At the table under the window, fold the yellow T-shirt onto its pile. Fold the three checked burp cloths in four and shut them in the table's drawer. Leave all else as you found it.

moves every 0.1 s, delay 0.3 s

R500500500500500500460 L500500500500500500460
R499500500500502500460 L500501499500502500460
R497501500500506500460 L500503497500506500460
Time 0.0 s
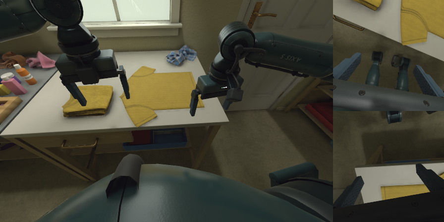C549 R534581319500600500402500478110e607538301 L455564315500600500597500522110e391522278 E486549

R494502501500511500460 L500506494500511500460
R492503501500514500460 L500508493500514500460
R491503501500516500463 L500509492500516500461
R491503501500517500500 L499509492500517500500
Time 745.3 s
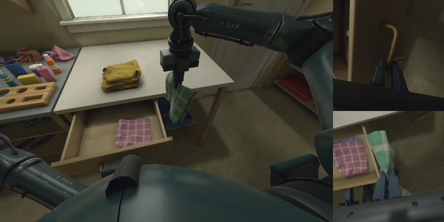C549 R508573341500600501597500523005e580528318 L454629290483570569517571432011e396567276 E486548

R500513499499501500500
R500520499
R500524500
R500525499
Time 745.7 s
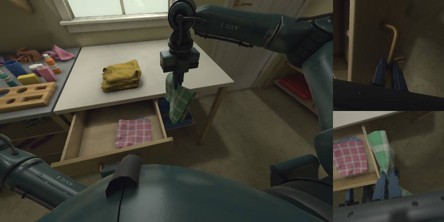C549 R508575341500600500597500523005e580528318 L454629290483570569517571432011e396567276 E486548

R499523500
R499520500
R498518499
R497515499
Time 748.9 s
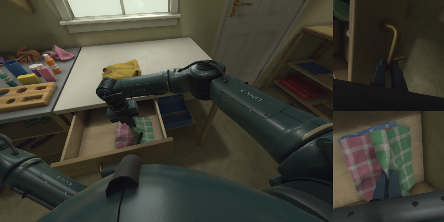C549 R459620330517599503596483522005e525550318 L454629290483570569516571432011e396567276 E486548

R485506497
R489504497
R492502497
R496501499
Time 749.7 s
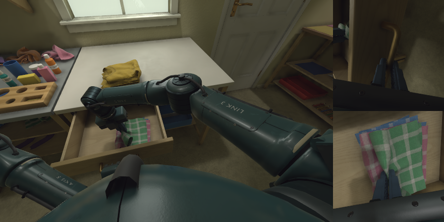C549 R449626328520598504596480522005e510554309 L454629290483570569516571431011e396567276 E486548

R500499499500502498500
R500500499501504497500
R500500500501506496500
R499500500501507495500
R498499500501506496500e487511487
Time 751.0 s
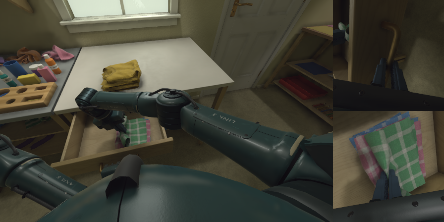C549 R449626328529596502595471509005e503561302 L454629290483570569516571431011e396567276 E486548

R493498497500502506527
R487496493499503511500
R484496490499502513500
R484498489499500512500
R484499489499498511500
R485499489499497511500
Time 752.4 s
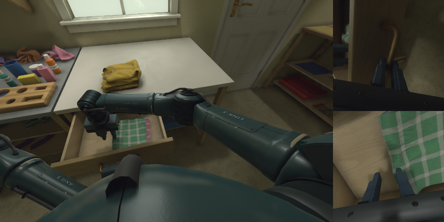C549 R435625319493600499599507513032e514565308 L454629290483571569517571431011e396567276 E486548

R499483500500499501500
R499475500500498501500
R501470501500497501500
R503468504500497500500
R508469508501497498500
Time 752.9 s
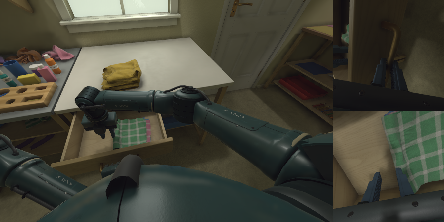C549 R435621319492600499599508514032e514564308 L454629290483571569517571431011e396567276 E486548

R512470512501497497500
R516471515501498496500
R519473516500498496500
R521474516500497497500
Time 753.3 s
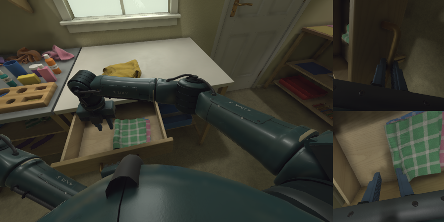C549 R437608322494600499598506518032e515558312 L454629290483571569517571431011e396567276 E486548

R523477514500498498500
R524479512501499498500
R525481511
R526482510
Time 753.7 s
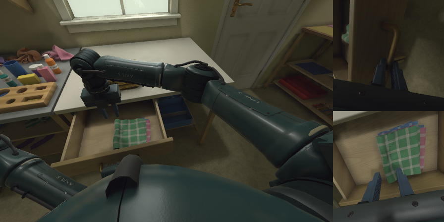C549 R445597328498600500598502522032e520551315 L454629290483570569517571431011e396567276 E486548

R526485509
R523488508
R518492506e517494505
R513495503e512492504
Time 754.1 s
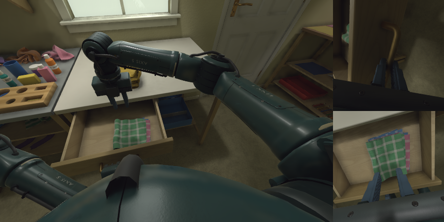C549 R456589333500600501597500522032e529547319 L454629290483571569517571431011e396567276 E486548

R507497501e507494502
hold
hold
hold
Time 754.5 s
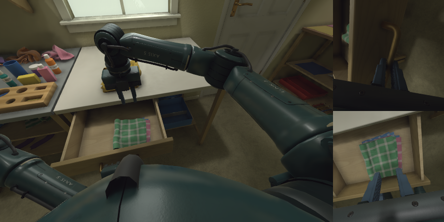C549 R463586335500600501597500522032e537544322 L454629290483571569517571431011e396567276 E486548

R501500499
R507497498500499500500 L501497500
R514495497500497500500 L500497504
R521492496501496500500 L498497510
R525491495502495500500 L496497517
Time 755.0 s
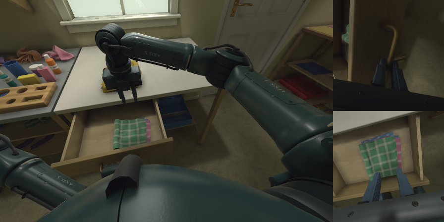C549 R463586335500600500597500522032e537544322 L454629290483571569517571431011e396567276 E486548

R527489494502495500500 L495497521
R527490494501495500500 L495497522
R527490494501495500500 L495497522
R526490495502495500500 L495497523
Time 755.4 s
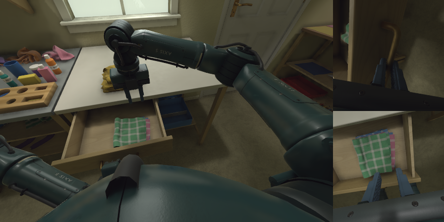C549 R471583334500600502596500528032e545544323 L453629293484571568517570431011e394565276 E486548

R526490495502495500500 L495497524
R525491495501495500500 L495497525
R525491495502493500500 L495497526
R525490495503492499500 L494497527501501501500
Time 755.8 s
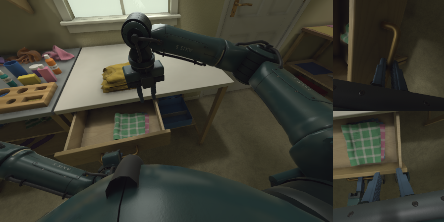C549 R483578331499600505594499535032e556543324 L451629301484572568517570430011e392561276 E486548

R524490495503491499500 L494497528
R524491496503490499500 L494497528
R524492496504489499500 L494497529
R523492496504490499500 L494497530
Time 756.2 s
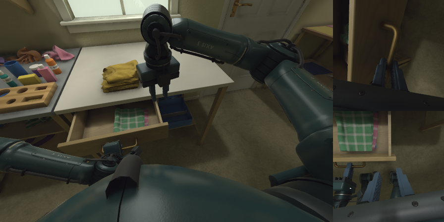C549 R493574329498600509590498543032e567541322 L449629311484572568517570430011e390557276 E486548

R522491496504490499500 L494497531
R522491496503490499500 L494497531
R522491496503490499500 L493497532
R522492496504490499500 L493497534
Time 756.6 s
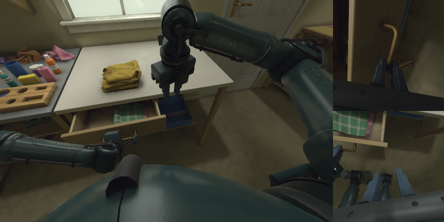C549 R503571327498599514582494556032e577540320 L446629321484572567517569430011e389555276 E486548

R522492496504490499500 L493497535
R521492496503490499500 L493497534
R519493496503491499500 L494497532
R516494497503492499500 L495497529
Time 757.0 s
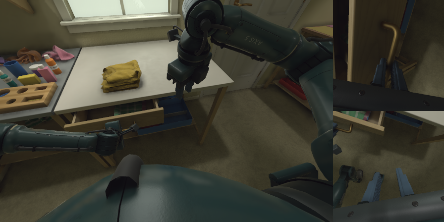C549 R513567325497598519573489567032e586538316 L444629334484572567517569430011e390553277 E486548

R512495498502494500500 L496497523
R508497499501496500500 L498497517
L499497511
R501500500
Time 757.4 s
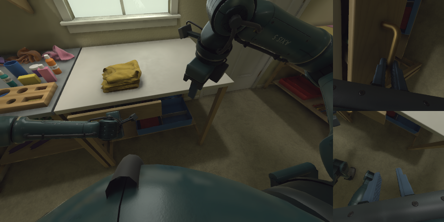C549 R521564324495597524563485576032e594537311 L441629346484572567517569430011e392552279 E486548

R500500500500500500500
hold
hold
hold
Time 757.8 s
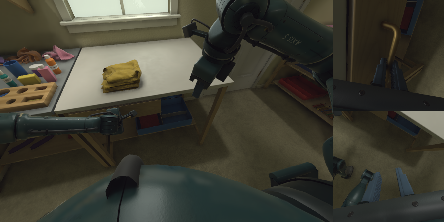C549 R523563323494597525560484578032e597537310 L440629349484572568517569430011e393552280 E486548

L501497505
L501497506502501500500
L500497507
L500497507
L500497507
L500497507
L500497507
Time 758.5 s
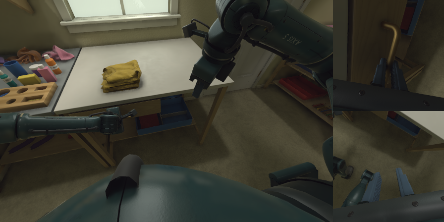C549 R523563323494597525560484578032e597537310 L439629351484572568517570430011e393552280 E486548

L500497507
L500497507502501500500
L500497507
L500497507
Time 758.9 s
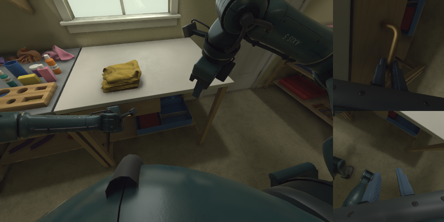C549 R523563323494597525560484578032e597537310 L439629352484572568517570430011e393552280 E486548

L500497507502501501500
L500497507
hold
L500497508
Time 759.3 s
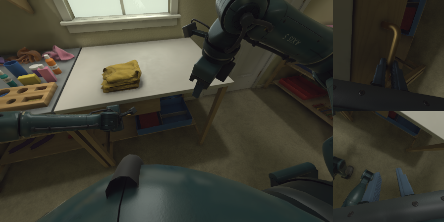C549 R523563323494597525560484578032e597537310 L439629354484571568517570431011e394552280 E486548

hold
L500500500500500500500
hold
hold
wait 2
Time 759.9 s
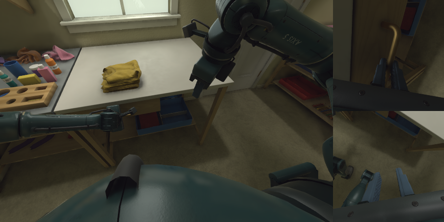C549 R523563323494597525560484578032e597537310 L439629353484571568517570431011e394552280 E486548

hold
L500500501500500500516
hold
hold
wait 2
